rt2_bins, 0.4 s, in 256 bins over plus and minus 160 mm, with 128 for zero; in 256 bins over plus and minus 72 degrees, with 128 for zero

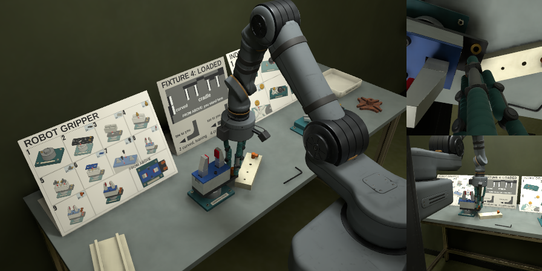R 541 -75 79, 0 2 -100, 86 -50 -1, 22. Base. Camera -95 592 884, 61 -52 -59, -65 -76 -1

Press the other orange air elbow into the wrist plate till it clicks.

0 136 91 150 128 128 99 177 128 128 128
